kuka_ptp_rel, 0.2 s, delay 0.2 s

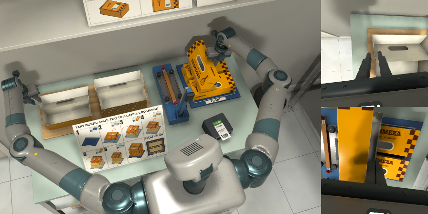R joints 81 42 -87 65 -87 81 21, 731 -370 153, 0 14 -99, 1 -99 -14, 1. L joints 75 49 -77 46 91 -71 3, 766 562 132, 23 -13 -96, 14 -98 16, 22. Torso joints 850. Base. Camera -165 203 1578, 45 -15 -88, -26 -97 3

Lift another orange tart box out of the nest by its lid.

R: PTP_REL {A1 -0.31, A2 0.05, A3 -0.04, A4 0.12, A5 -0.20, A6 -0.40, A7 0.05}
R: GRIP(0.0)
L: PTP_REL {A1 -0.26, A2 -0.29, A3 0.11, A4 -0.44, A5 -0.17, A6 0.23, A7 0.04}
